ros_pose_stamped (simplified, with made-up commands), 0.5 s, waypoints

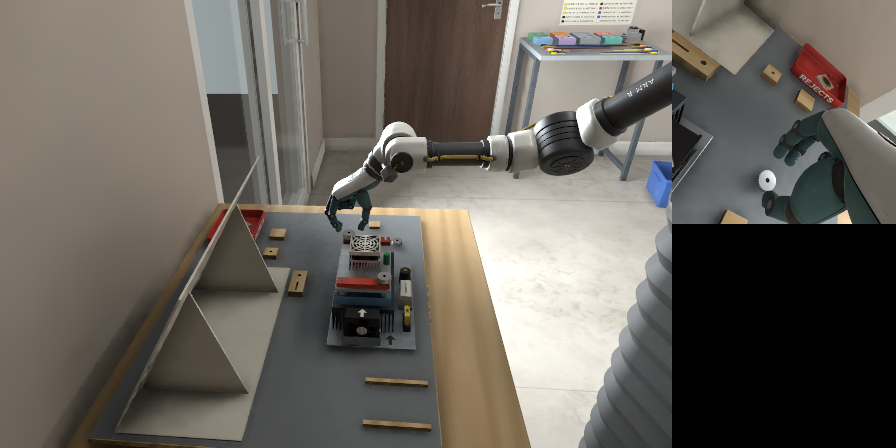R 509 -552 883, 0 1 -100, 95 -30 0, 34, tips 16 22 124, 23 72 125, 7 72 125, -10 40 66, -21 39 60. Base. Camera 728 378 1466, -17 -84 -52, -98 21 -2
pose: {position: {x: 0.5087, y: -0.5523, z: 0.8833}, orientation: {x: -0.807, y: -0.590, z: -0.003, w: 0.004}}
gripper: {position: 0.0345}
thumb: {thumb_x: 0.0156, thumb_y: 0.0221, thumb_z: 0.1242}
index: {index_x: 0.0234, index_y: 0.0716, index_z: 0.1253}
middle: {middle_x: 0.0066, middle_y: 0.0716, middle_z: 0.1249}
ring: {ring_x: -0.0096, ring_y: 0.0399, ring_z: 0.0661}
little: {little_x: -0.0210, little_y: 0.0389, little_z: 0.0597}
base: {forward: 0.0000, left: 0.0000, turn_left: 0.000}

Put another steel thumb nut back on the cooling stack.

pose: {position: {x: 0.5106, y: -0.5572, z: 0.8467}, orientation: {x: -0.807, y: -0.590, z: -0.002, w: 0.000}}
thumb: {thumb_x: 0.0154, thumb_y: 0.0214, thumb_z: 0.1242}
middle: {middle_x: 0.0064, middle_y: 0.0724, middle_z: 0.1249}
ring: {ring_x: -0.0097, ring_y: 0.0400, ring_z: 0.0656}
little: {little_x: -0.0212, little_y: 0.0393, little_z: 0.0593}
base: {forward: 0.0000, left: -0.0001, turn_left: 0.000}
